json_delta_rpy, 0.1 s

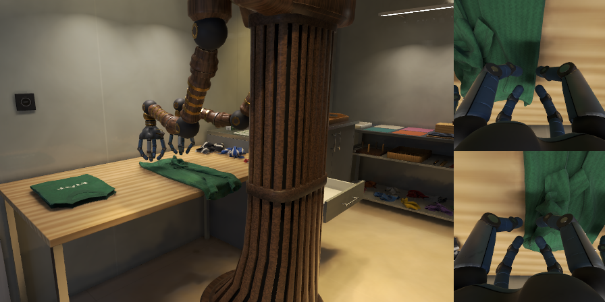R 726 -112 883, 1 0 -100, 71 70 0, 46, tips 0 -33 179, 33 0 179, 0 33 179, -33 0 179. L 727 98 882, 0 0 -100, -70 71 0, 45, tips 0 32 179, 33 0 179, 0 -33 179, -33 0 179. Base. Camera -802 1077 1319, 68 -70 -22, -72 -69 0

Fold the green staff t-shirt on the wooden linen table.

{"right": {"position": {"x": 15.4, "y": -0.2, "z": 0.0}, "rotation": {"roll": 0.1, "pitch": -0.7, "yaw": 0.0}, "grip": 0.24}, "left": {"position": {"x": 14.5, "y": -0.5, "z": 0.9}, "rotation": {"roll": -0.4, "pitch": -0.4, "yaw": 0.0}}}
